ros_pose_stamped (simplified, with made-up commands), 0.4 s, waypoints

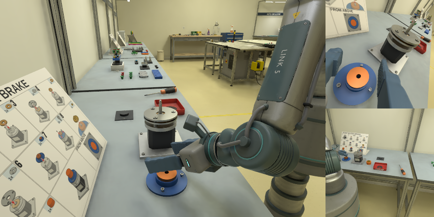R 491 374 77, 64 -60 -48, -64 -76 10, 76. Base. Camera 437 813 376, 18 -91 -38, -98 -19 0
pose: {position: {x: 0.4907, y: 0.3745, z: 0.0768}, orientation: {x: 0.817, y: -0.270, z: 0.461, w: 0.216}}
gripper: {position: 0.0763}
base: {forward: 0.0000, left: 0.0000, turn_left: 0.000}

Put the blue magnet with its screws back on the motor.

pose: {position: {x: 0.4951, y: 0.3809, z: 0.0267}, orientation: {x: 0.817, y: -0.284, z: 0.460, w: 0.200}}
base: {forward: -0.0001, left: 0.0000, turn_left: 0.000}
